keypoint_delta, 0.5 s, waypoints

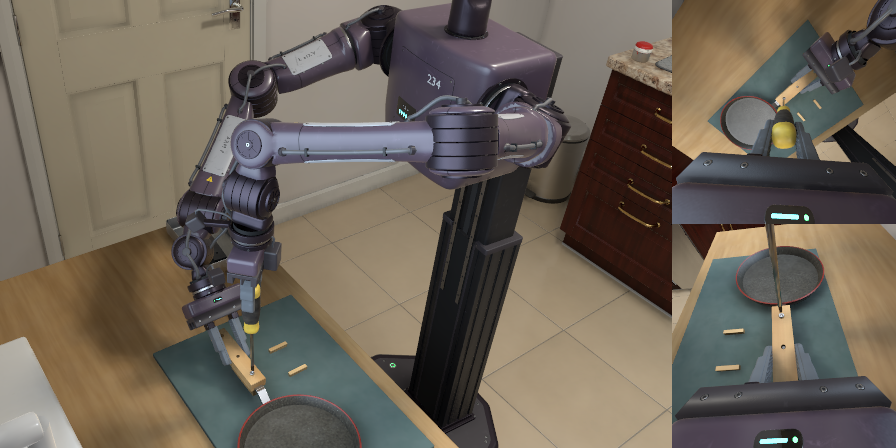R -117 987 903, 44 68 -59, -80 0 -60, 30. L -82 795 855, 0 100 0, 18 0 98, 29. Base. Camera 1042, 4 60 80, 100 -7 0

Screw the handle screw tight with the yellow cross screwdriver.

R500500501476500481523500516 L500501497474499466525500538 B500500500
